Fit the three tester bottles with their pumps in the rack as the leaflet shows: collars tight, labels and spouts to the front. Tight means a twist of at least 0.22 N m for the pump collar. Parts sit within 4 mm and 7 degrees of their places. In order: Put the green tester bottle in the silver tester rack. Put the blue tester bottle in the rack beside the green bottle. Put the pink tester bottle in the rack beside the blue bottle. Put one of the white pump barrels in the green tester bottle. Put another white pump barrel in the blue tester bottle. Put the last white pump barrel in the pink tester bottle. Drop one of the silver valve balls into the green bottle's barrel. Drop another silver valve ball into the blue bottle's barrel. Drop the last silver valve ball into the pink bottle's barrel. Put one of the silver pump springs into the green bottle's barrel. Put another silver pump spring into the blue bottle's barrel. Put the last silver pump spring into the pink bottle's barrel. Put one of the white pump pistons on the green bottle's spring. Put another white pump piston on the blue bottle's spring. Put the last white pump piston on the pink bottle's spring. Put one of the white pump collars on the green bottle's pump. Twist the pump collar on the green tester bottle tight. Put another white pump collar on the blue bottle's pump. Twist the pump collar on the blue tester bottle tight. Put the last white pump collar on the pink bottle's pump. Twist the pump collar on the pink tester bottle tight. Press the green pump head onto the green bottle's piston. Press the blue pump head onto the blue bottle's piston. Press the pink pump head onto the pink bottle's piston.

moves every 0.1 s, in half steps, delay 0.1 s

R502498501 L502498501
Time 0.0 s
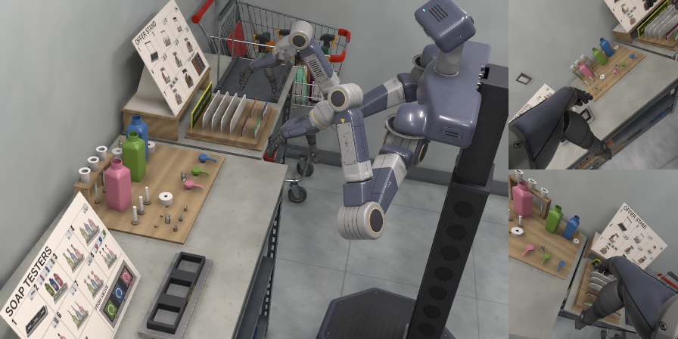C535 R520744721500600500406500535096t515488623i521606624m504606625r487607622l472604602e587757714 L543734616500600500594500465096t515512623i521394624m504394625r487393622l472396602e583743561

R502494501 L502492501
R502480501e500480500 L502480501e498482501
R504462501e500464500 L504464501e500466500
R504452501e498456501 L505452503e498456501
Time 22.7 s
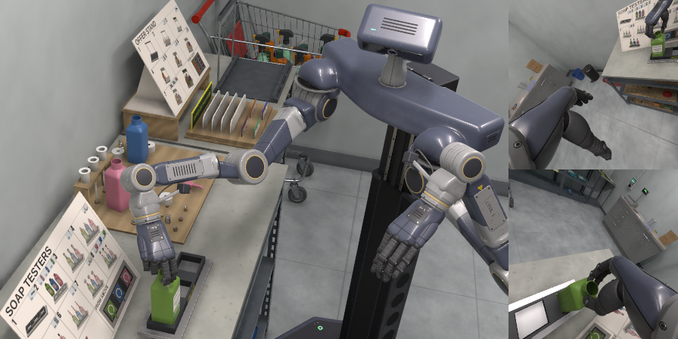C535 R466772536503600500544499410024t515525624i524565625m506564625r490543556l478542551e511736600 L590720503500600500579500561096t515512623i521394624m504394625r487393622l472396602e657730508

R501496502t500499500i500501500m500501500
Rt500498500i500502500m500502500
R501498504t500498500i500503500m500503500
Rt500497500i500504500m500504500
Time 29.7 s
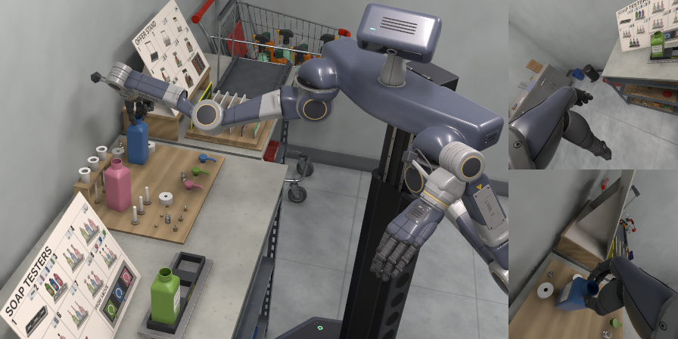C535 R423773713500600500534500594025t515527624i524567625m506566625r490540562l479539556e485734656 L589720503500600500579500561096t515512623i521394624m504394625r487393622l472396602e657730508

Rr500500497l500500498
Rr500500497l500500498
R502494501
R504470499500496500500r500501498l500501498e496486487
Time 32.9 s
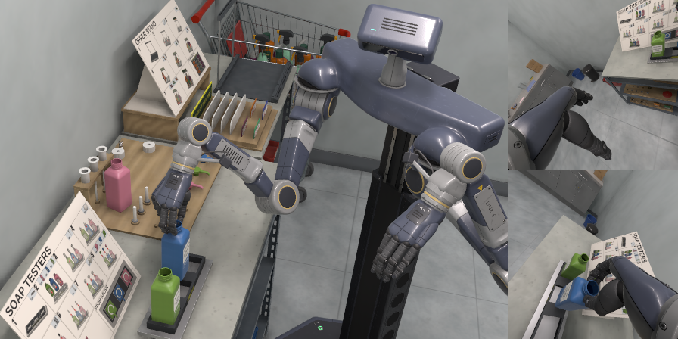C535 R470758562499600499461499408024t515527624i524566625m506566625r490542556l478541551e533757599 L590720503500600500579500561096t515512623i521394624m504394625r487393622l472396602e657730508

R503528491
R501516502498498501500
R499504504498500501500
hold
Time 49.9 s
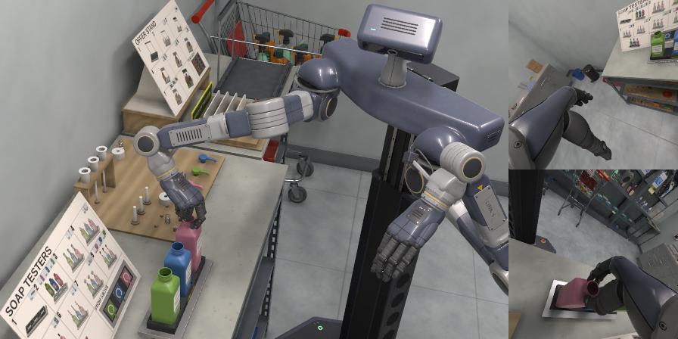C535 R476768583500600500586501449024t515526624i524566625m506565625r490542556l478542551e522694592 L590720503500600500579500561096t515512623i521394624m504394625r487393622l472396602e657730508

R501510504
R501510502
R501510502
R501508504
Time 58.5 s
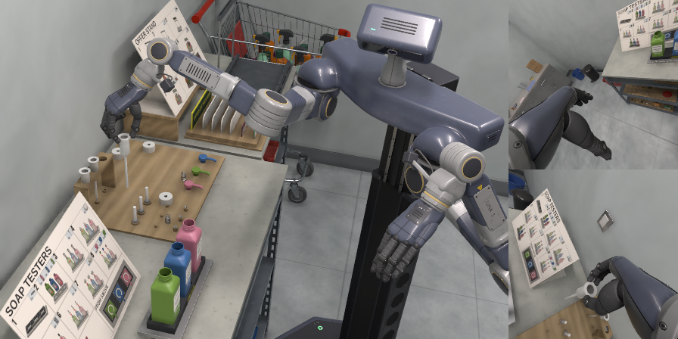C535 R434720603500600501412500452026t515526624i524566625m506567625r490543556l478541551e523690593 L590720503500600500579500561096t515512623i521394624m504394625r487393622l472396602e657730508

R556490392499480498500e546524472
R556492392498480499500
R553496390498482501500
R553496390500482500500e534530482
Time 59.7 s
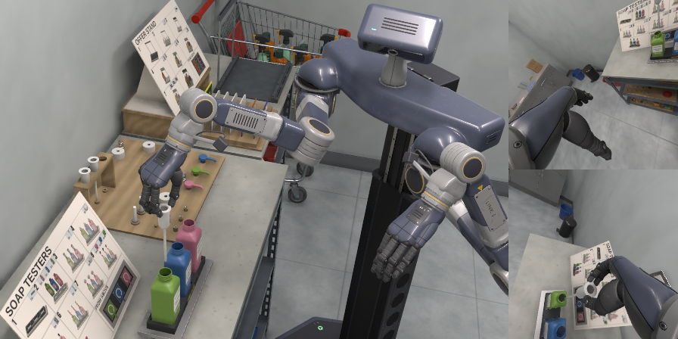C535 R467723537500600501433501426026t515526624i524566625m506567625r490543556l478541551e548702582 L590720503500600500579500561096t515512623i521394624m504394625r487393622l472396602e657729508

R501516502
R501504504
hold
hold
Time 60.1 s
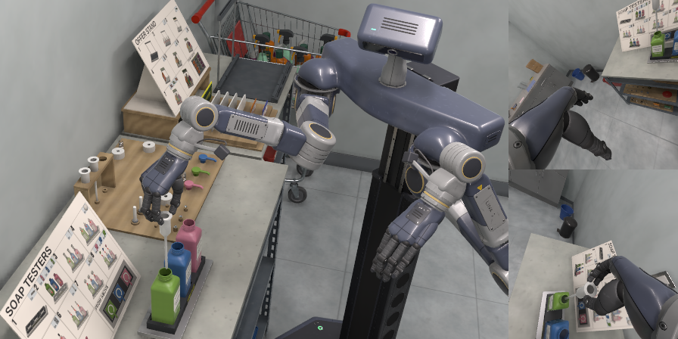C535 R467726536500600500433500426026t515526624i524566625m506567625r490543556l478541551e549704581 L590720503500600500579500561096t515512623i521394624m504394625r487393622l472396602e657729508

hold
hold
R499498504
R498498507
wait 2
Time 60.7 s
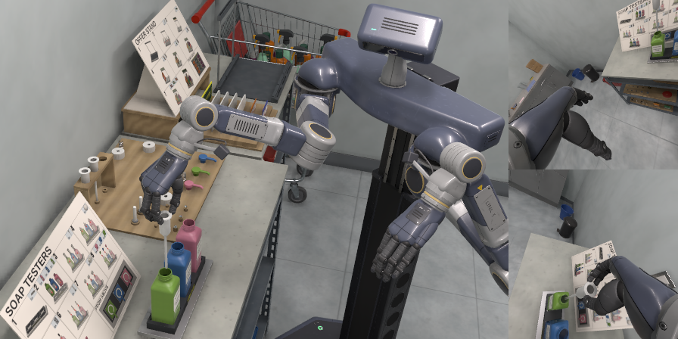C535 R467726536500600500433500426026t515526624i524566625m506567625r490543556l478541551e549704581 L590720503500600500579500561096t515512623i521394624m504394625r487393622l472396602e657729508

Rt500510498i499495499m500496498
hold
R501510504
R501530504501500502500
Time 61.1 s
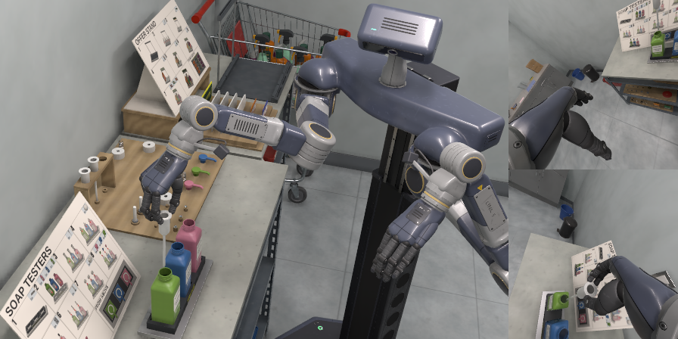C535 R467726536500600500433500426026t515526624i524566625m506567624r490543556l478541551e549704581 L590720503500600500579500561096t515512623i521394624m504394625r487393622l472396602e657729508

R501552502t501506498i500496499m500497499
R501572502l501500501e513536496
R501582504r500500501e513538496
R501580504t501507499e512542499
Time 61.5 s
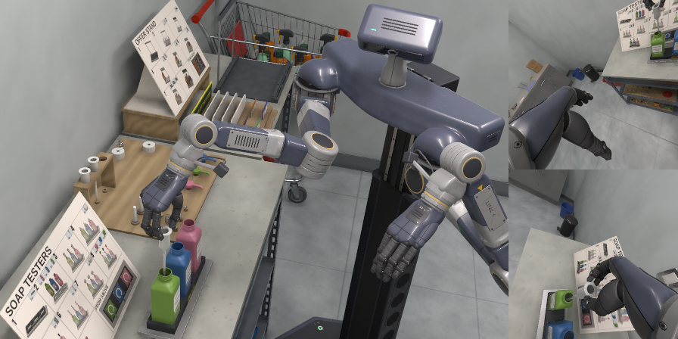C535 R467740536499600501433500426026t515525624i525566625m506568624r490543556l478541551e551710581 L590721503500600500579500561096t515512623i521394624m504394625r487393622l472396602e657730508

R501570504
R501556504
R499544504
R499540504
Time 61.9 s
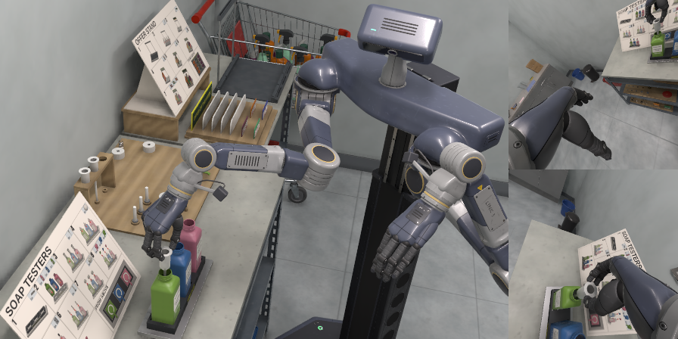C535 R467754536499600501433500426026t515526624i525566625m506568624r490543557l479541552e554719580 L590720503500600500579500561096t515512623i521394624m504394625r487393622l472396602e657729508

R501540504
R501544504
R501544502e505516503
R501536502e501514502
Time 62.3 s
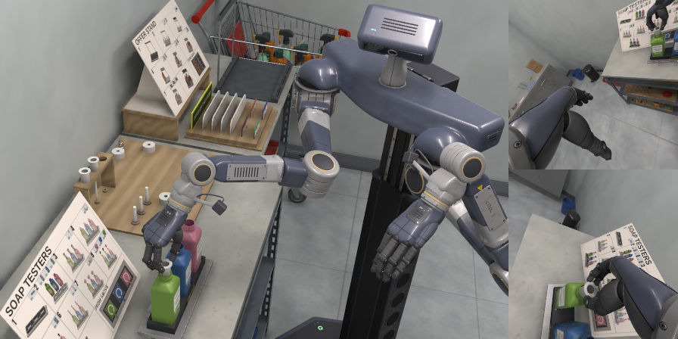C535 R467764536499600501433500426026t515526624i525566625m506568624r490543557l479541552e555725581 L590720503500600500579500561096t515512623i521394624m504394625r487393622l472396602e657729508

R503524503e501514502
R501510504
hold
hold
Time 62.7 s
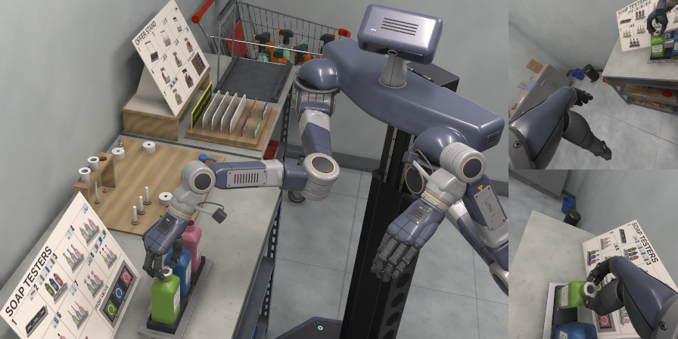C535 R467769536499600501433500426026t515526624i525566625m506568624r490543557l479541552e555727581 L590720503500600500579500561096t515512623i521394624m504394625r487393622l472396602e657729508

R501500504500498500500t501503500i499498500m500499500
R501500504500496500500t500501500i500499500m500499500
R501500504500496500500t500499500i500501500m500502500
Rt500497500i500503500m500503500
Rt500496500i500504500m500504500
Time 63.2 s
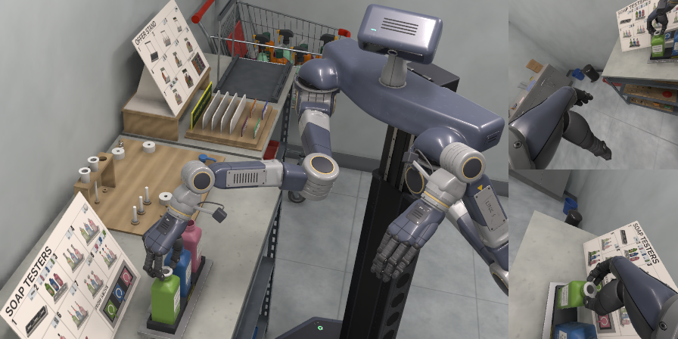C535 R467769536499600501434500425028t515524625i525567626m506568625r490543557l479541552e555727581 L590720503500600500579500561096t515512623i521394624m504394625r487393622l472396602e657729508

Rt500493500i500510500m500508500r500500502l500499501
Rm500506500r500498503l500499504
Ri499505500r500499503l500499503
Rr500497504l501498503
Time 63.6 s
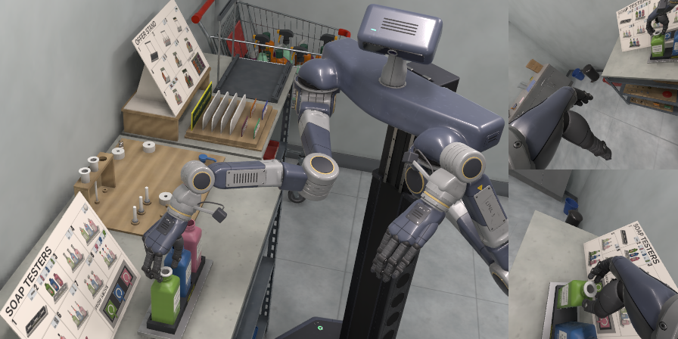C535 R467769536499600501434500424043t515518624i525576626m506576625r490542559l478541553e555727581 L590720503500600500579500561096t515512623i521394624m504394625r487393622l472396602e657729508

R500480506r500498504l501498503
R497450511500502500500
R492432536500504500500r500500502l500500502
R486430571500506500500r500500502e497464497
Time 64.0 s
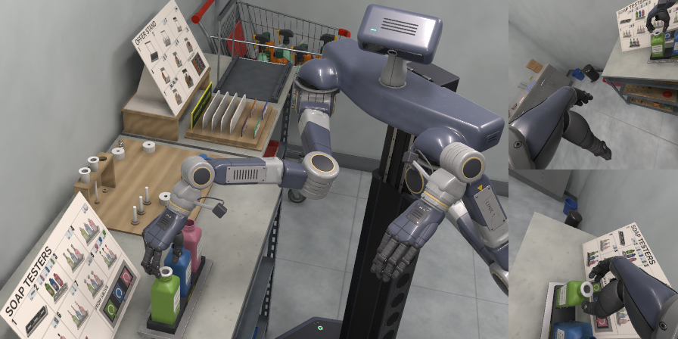C535 R466764537499600501434500425045t515517624i524577626m506577625r490539563l479538557e555725581 L590720503500600500579500561096t515512623i521394624m504394625r487393622l472396602e657729508

R478440596500510500500l500500501e493468498
R474452610500510500500r500501501l500500501e481474499
R470464617500512500500r500501501e475478501
R466472617499514498500l500501501e463480503
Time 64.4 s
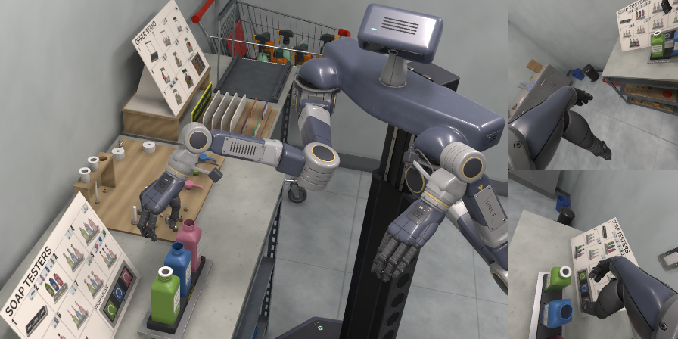C535 R462751556499600501429500429045t515517624i524577626m506577625r490539565l479538559e553718580 L590720503500600500579500561096t515512623i521394624m504394625r487393622l472396602e657729508

R461478616499514498500e451480504
R457482617502514499500e442486509
R453484616502516499500e435488513
R448490613500516500500e430486518
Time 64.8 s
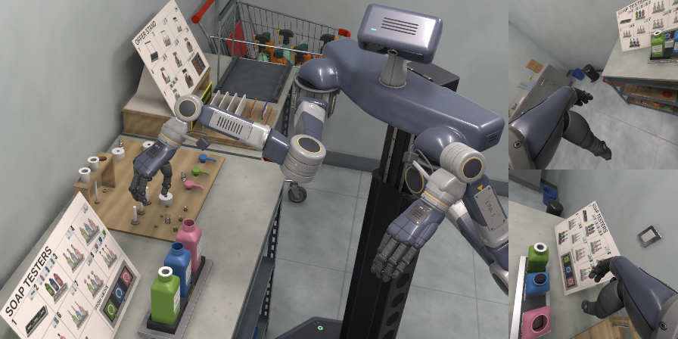C535 R453745581499600501422500437045t515517624i524577626m506577625r490540566l478539560e543714582 L590720503500600501579500561096t515512623i521394624m504394625r487393622l472396602e657729508

R443494611500516500500e421484528
R440496607499516498500e420490532
R435496605500516500500e418494539
R431502604500516500500e416494548
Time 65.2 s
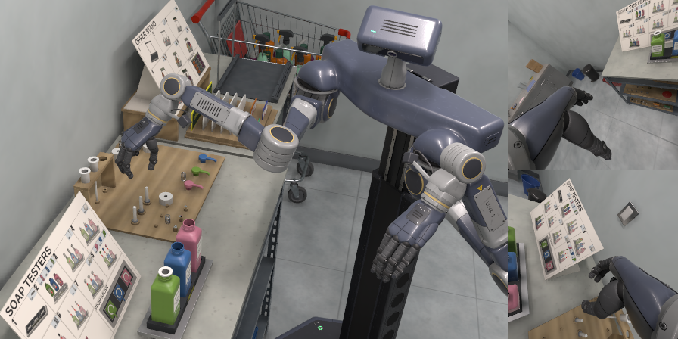C535 R441744606500600500415500448045t515517624i524577626m506577625r490540566l478539560e526711587 L590720503500600501579500561096t515512623i521394624m504394625r487393622l472396602e657730507

R428508603500516500500e418496555
R424508597498516501500e424498560
R421514594499514502500e426500568
R418522591501512502500
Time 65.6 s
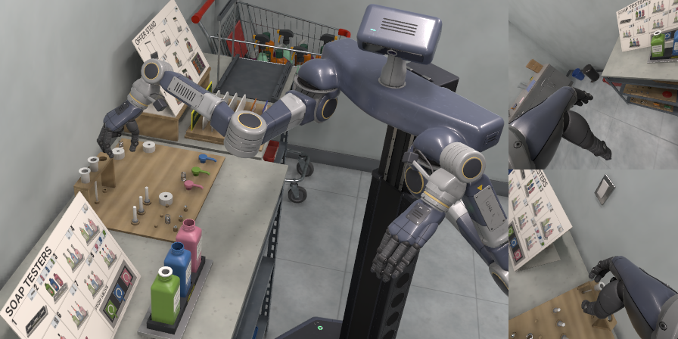C535 R424745628501600500409501458045t515517624i524577626m506577625r490540566l478539560e508709600 L590720503500600500579500561096t515512623i521394624m504394625r487393622l472396602e657730508

R421528584501512502500
R426536574500512500500
R440544559498508501500e458518569
R458550542499506502500e474520547
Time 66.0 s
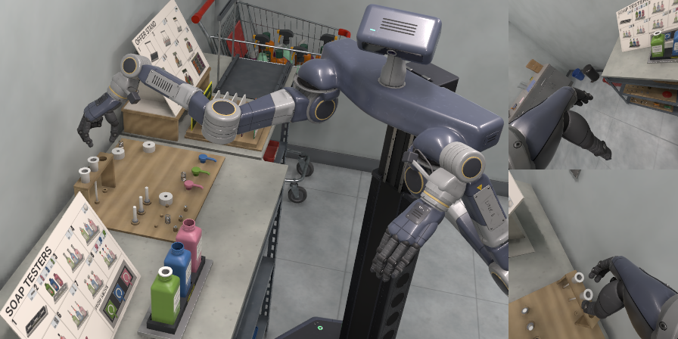C535 R407751646501600500406501467045t515517624i524577626m506577625r490540566l478539560e493712617 L590720503500600500579500561096t515512623i521394624m504394625r487393622l472396602e657730508

R477548521e488524524
R493540506e496520507
R500524500
hold
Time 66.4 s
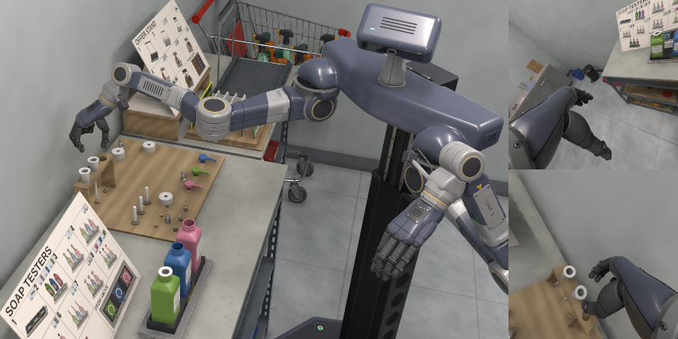C535 R400762652501600500405501469045t515517624i524577626m506577625r490540566l478539560e489716624 L590720503500600500579500561096t515512623i521394624m504394625r487393622l472396602e657730508

R502500499
hold
hold
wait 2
R504500499
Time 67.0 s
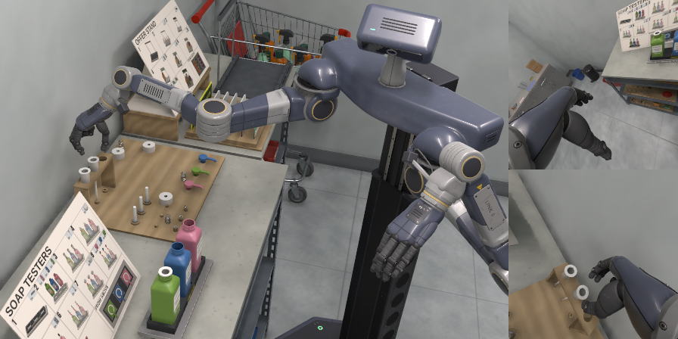C535 R400763652500600500405500469045t515517624i524577626m506577625r490540566l478539560e489717624 L590720503500600500579500561096t515512623i521394624m504394625r487393622l472396602e657730508

hold
hold
R502502501t500501500i500498500
R502520501t500505500i500494500m500496501
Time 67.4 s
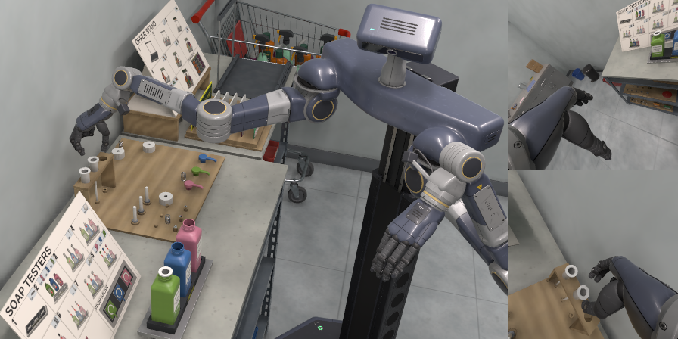C535 R400763652500600500405500469045t515517624i524577626m506577625r490540566l478539560e489717624 L590720503500600500579500561096t515512623i521394624m504394625r487393622l472396602e657730508

R502538501
R501540502t500505500i500494500m500495500
R501530502t500505500i500494500m500494500
R502516501t500504500i500494500m500494500
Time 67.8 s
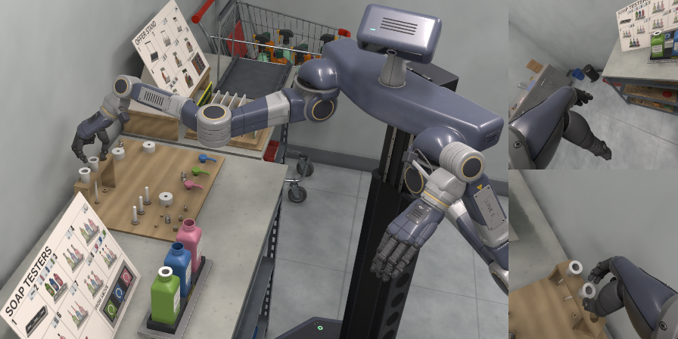C535 R400771652500600500405500469034t515522625i524570626m506572625r490540566l478539560e490720624 L590720503500600500579500561096t515512623i521394624m504394625r487393622l472396602e657730508

Rt500505500i500494500m500495500
Rt501500500m500494500
Rt501504499i499498499m500498499
Rt501509498i499497498m500497498r500500498l501500498
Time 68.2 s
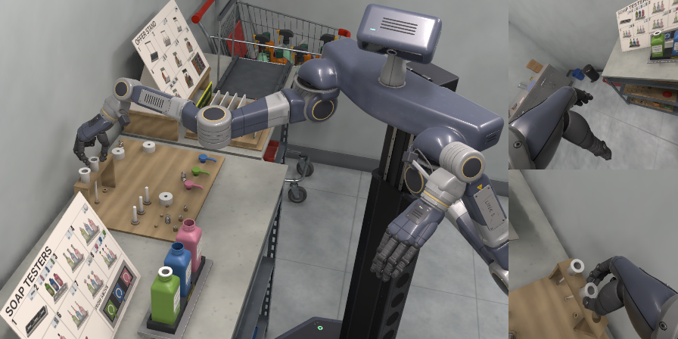C535 R400772651500600500405500469028t515523625i524565626m506567626r490540566l478539560e490721624 L590720503500600500579500561096t515512623i521394624m504394625r487393622l472396602e657730508

Rt501513497i499496498m500497498r500500497
Rt500511498r500500497l501500497
Ri499495499m500495498r500500497
Rr500500497l501500498
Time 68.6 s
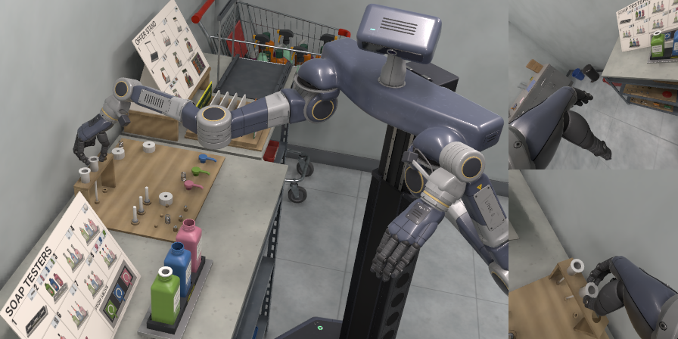C535 R400772652500600500405500469026t515526624i524565625m506567625r490540563l479539557e490721624 L590720503500600500579500561096t515512623i521394624m504394625r487393622l472396602e657730508

Rr500500497l500500498
R501492502
R502462501i500495499r500500497l500500498
R502428501
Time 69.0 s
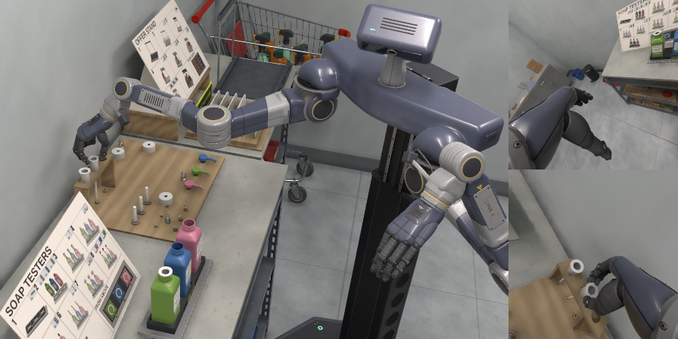C535 R400770652501600500405500469026t515525624i523565625m506567625r490540560l479539555e490721624 L590720503500600500579500561096t515512623i521394624m504394625r487393622l472396602e657730508

R502400501r500501497l500501498e496450501
R502386501e500440506
R502392501e496444514
R502408501r499501499l500501499e498454515
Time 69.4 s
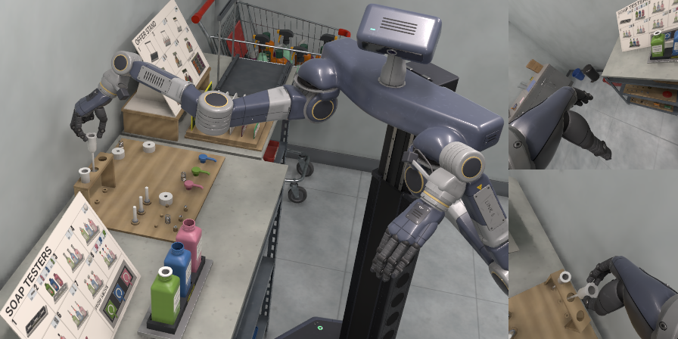C535 R400748651500600500405500469026t515525624i524564625m506567625r490541557l479540552e489711624 L590721503500600500579500561096t515512623i521394624m504394625r487393622l472396602e657730508

R507424494
R517440480500498500500
R538448453500494500500r500502499l500501499
R558454429500490500500e539480434
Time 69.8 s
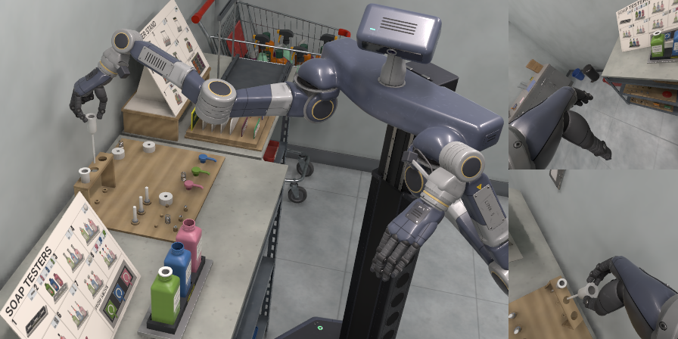C535 R403733648500600500405500468026t515525624i524564625m506567625r490542556l478541551e490703624 L589720504500600500579500561096t515512623i521394624m504394625r487393622l472396602e657730508

R570460411500488500500e552482422
R576468405500486500500e558488422
R576474405500484500500e562492427
R576478405501482498500e564494435
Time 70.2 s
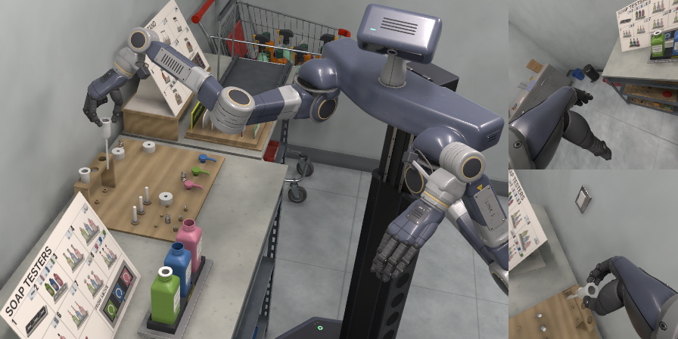C535 R418725628499600500409499459026t515525624i524564625m506567625r490543556l478542551e501699608 L590720503500600500579500561096t515512623i521394624m504394625r487393622l472396602e657730508

R576480405501480498500e567494443
R576484405499480498500e568496449
R576486405499482498500e571502452
R576486405500482500500e571502458
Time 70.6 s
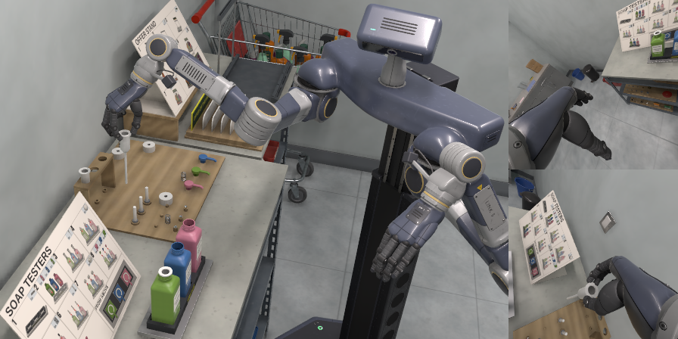C535 R435720606500600500415500447025t515525624i524564625m506567625r490543556l478542551e517698594 L590720503500600500579500561096t515512623i521394624m504394625r487393622l472396602e657730508

R576490405500480500500e573504464
R574492405499480498500e572508468
R574496405499482498500e569512473
R575500407499484498500e575510478
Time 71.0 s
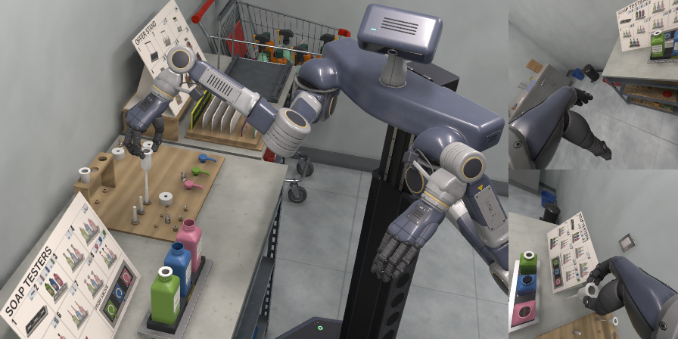C535 R452718584500600501424500435025t515525624i524564625m506567625r490543556l478542551e534699586 L590720503500600500579500561096t515512623i521394624m504394625r487393622l472396602e657730508

R572506412500486500500e572512483
R565508418498488501500
R553516432498492499500
R540524451499494498500
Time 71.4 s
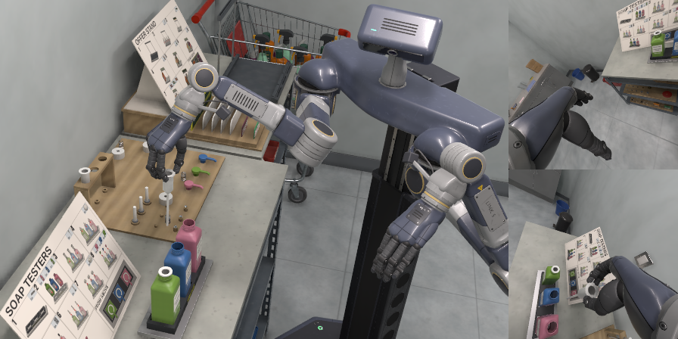C535 R467720564500600500431500428025t515525624i524564625m506567625r490543556l478542551e550702582 L590720503500600501579500561096t515512623i521394624m504394625r487393622l472396602e657730508

R524530474
R508528493
R502518501
hold
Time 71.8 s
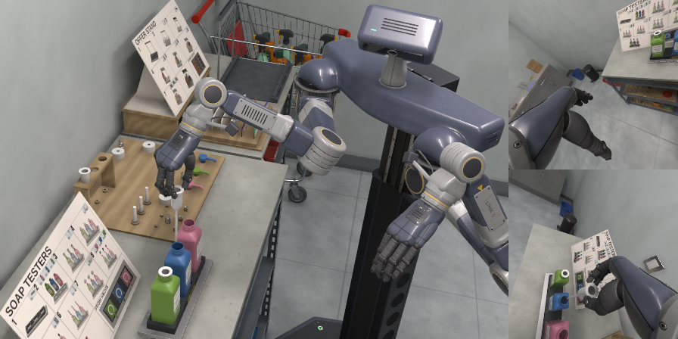C535 R472726559500600500432501426025t515525624i524564625m506567625r490543556l478542551e555707581 L590720503500600500579500561096t515512623i521394624m504394625r487393622l472396602e657729508

hold
hold
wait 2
R497498505
hold
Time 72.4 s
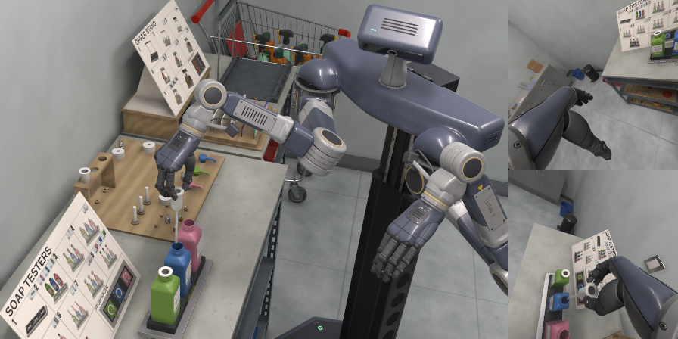C535 R472726559500600500432501426025t515525624i524564625m506567625r490543556l478542551e556708580 L590720503500600500579500561096t515512623i521394624m504394625r487393622l472396602e657729508

hold
hold
R502520506499500498500e502504499
R500544506499500496500e506518498
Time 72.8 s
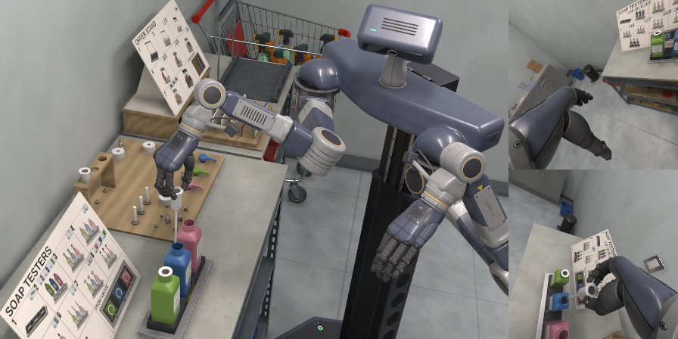C535 R471727559501600500432501426025t515525624i524564625m506567625r490543556l478542551e555708580 L590720503500600500579500561096t515512623i521394624m504394625r487393622l472396602e657729508

R499564504e508534498
R499578504e510540497
R501582504
R501576504500500500500
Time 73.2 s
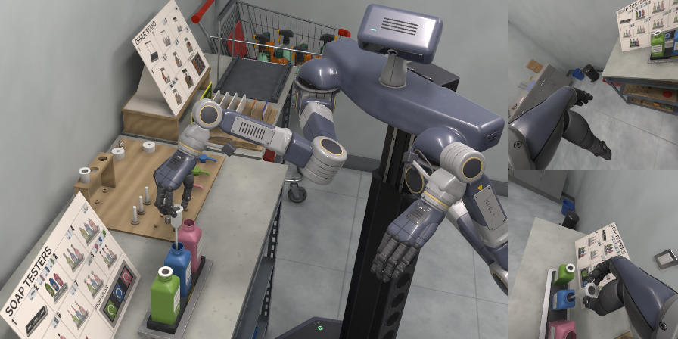C535 R471742559502600500432502426025t515525624i524564625m506567625r490543556l478542551e557714580 L590720503500600500579500561096t515512623i521394624m504394625r487393622l472396602e657730508

R501562504
R501550504
R499544504500500500500t501511497m500496499
R501542502e505518503
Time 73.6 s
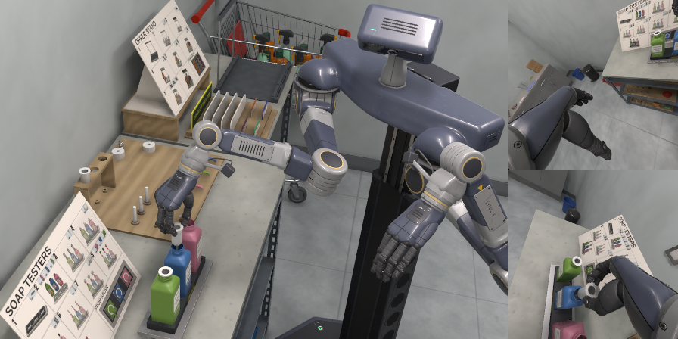C535 R471756559503600500432502426025t515525624i524564625m506567625r490543556l478542551e559723581 L590720503500600500579500561096t515512623i521394624m504394625r487393622l472396602e657729508

R501542502e505516503
R501544504e503522503
R501540504e501522504
R501532502
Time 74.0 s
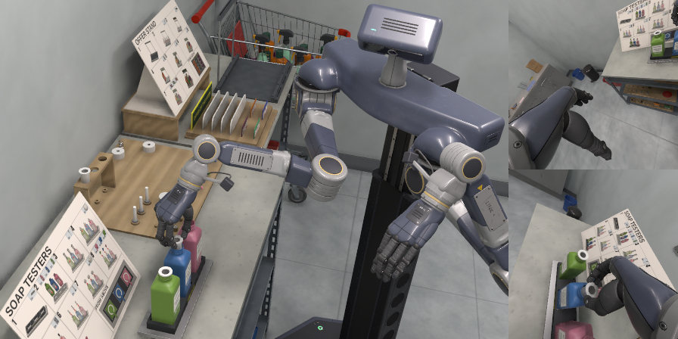C535 R471766559503600500433502426025t515526624i524564625m506568625r490543556l478542551e560727581 L590721503500600500579500561096t515512623i521394624m504394625r487393622l472396602e657730508

R501518502
hold
hold
hold
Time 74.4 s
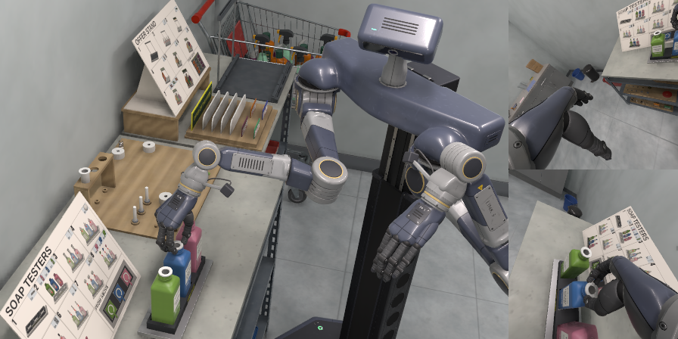C535 R472769559503600500433502426025t515526624i524564625m506568625r490543556l478542551e561730582 L590720503500600500579500561096t515512623i521394624m504394625r487393622l472396602e657729508

R499502504500498500500t500507499i499496499
R499500504500496500500t500502500i500499500m500498500
Rt500499500i500501500m500501500
Rt500498500i500502500m500503500
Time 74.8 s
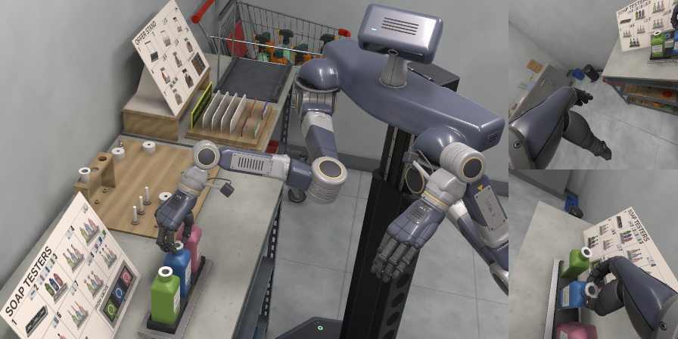C535 R471769559502600500434502425026t515525624i524565626m506568626r490543556l478542551e560730582 L590720503500600500579500561096t515512623i521394624m504394625r487393622l472396602e657729508

Rt500497500i500504500m500504500
Rt500496500i500504500m500504500
Rt500493500i500510500m500507500r500498504l501498503
Rl501497505
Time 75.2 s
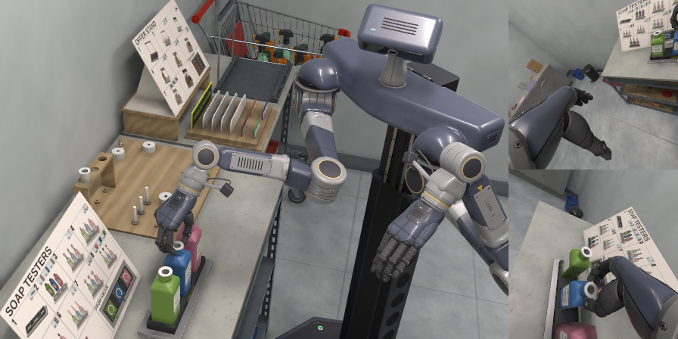C535 R471769559503600500434502425035t515521624i524569626m507573626r490543556l478542551e560730582 L590720503500600500579500561096t515512623i521394624m504394625r487393622l472396602e657729508

Ri499506500r500498507l500499503
Rr500500504l500499505
R499486504r500500502
R500464508r500500502l501499504
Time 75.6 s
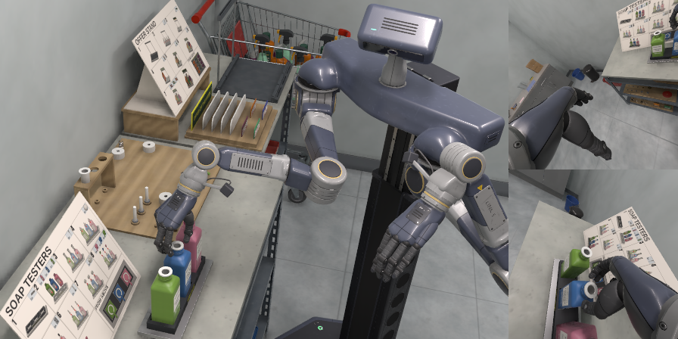C535 R471769559503600501434502425046t515517624i524577626m507577626r490541563l478539557e560730582 L590720503500600500579500561096t515512623i521394624m504394625r487393622l472396602e657729508

R499452532500502500500r500500502
R493454562500506500500r500500502e486474496
R489464591500508500500r500500502e476474497
R485470611500510500500e466480498
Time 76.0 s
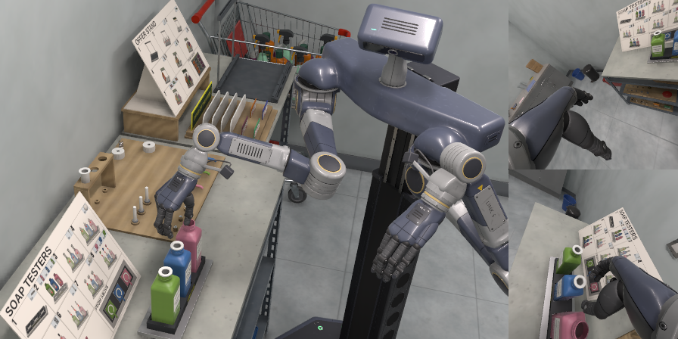C535 R470759568502600500432502427046t515516624i523577626m507577626r490541565l479539559e559725581 L590720503500600501579500561096t515512623i521394624m504394625r487393622l472396602e657729508

R479476619500514500500r500499501e454488501
R472480617500516500500e439490505
R463484615500516500500e428486509
R454488614500516500500e417484514
